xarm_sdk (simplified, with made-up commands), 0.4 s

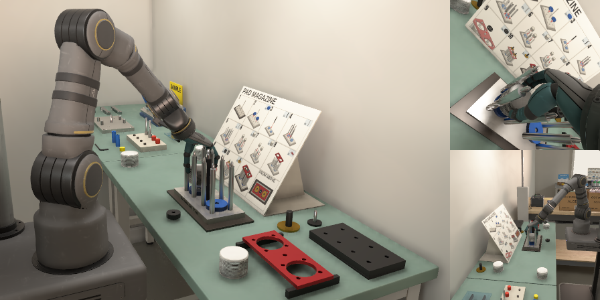R 431 234 940, 1 1 -100, 100 0 1, 51, tips 12 6 104, 20 69 106, 6 70 105. Base. Camera -48 -817 1340, 45 85 -29, 89 -46 3
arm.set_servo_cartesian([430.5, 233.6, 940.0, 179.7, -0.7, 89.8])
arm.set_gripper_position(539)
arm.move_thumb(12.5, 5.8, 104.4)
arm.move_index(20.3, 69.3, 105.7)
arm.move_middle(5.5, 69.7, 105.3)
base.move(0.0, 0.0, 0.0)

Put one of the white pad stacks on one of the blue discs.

arm.set_servo_cartesian([430.6, 233.5, 921.4, 179.6, -0.8, 89.9])
arm.set_gripper_position(386)
arm.move_thumb(13.3, 16.2, 104.7)
arm.move_index(19.8, 64.0, 105.5)
arm.move_middle(5.5, 64.1, 104.5)
base.move(0.1, -0.1, 0.0)
